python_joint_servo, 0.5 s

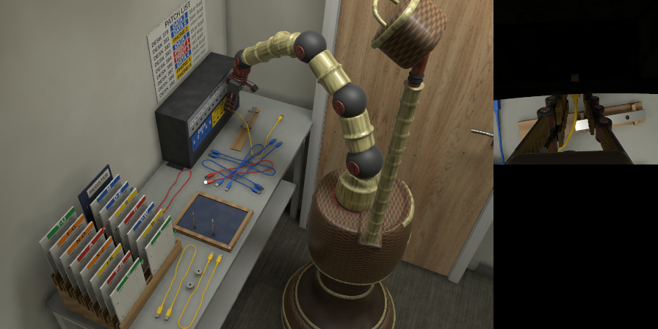R joints 37 28 21 78 10 39 -32, 622 -415 914, 24 -5 -97, -21 -98 0, 24. Torso joints 166. Camera 165 1292 2308, 16 -69 -71, -98 -22 0
arm.servo_j([0.653, 0.490, 0.375, 1.367, 0.170, 0.682, -0.560])
arm.gripper.move(0.024)
torso.move(0.166)

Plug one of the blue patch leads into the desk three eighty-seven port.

arm.servo_j([0.657, 0.366, 0.383, 1.462, 0.198, 0.719, -0.680])
